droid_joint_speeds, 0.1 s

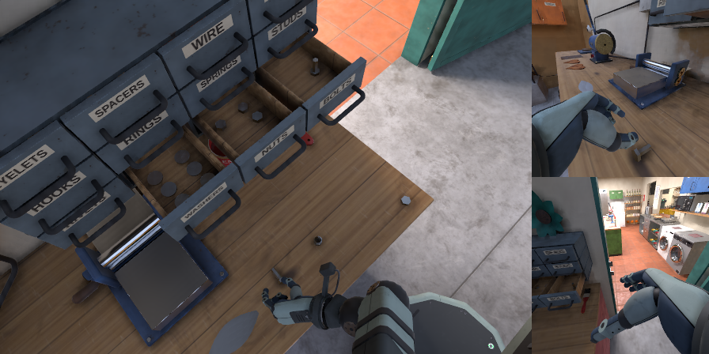R joints 170 27 32 44 72 -64 -20, 479 -319 532, 29 70 -66, 88 -47 -11, 81, tips 13 -10 103, 18 89 104, 3 90 105, -11 90 102. L joints 136 24 31 132 74 35 105, 510 290 86, 73 -15 -67, -19 -98 0, 20, tips 12 -17 104, 13 -62 105, 6 -37 62, -8 -34 55. Torso joints 703. Camera 390 329 891, 37 -22 -90, -67 -74 -9

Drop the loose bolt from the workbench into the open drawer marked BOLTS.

[0.00, 0.02, 0.05, 0.03, 0.03, 0.05, 0.00, 0.00, 0.000, 0.000, 0.000, 0.000, 0.000, 0.000, 0.000, 0.000, 0.000, 0.000, 0.000, 0.000, -0.14, -0.74, -0.04, -0.13, -0.07, -0.71, 0.74, 0.76, 0.000, 0.000, 0.000, 0.000, 0.000, 0.000, 0.000, 0.000, 0.000, 0.000, 0.000, 0.000, 0.005]
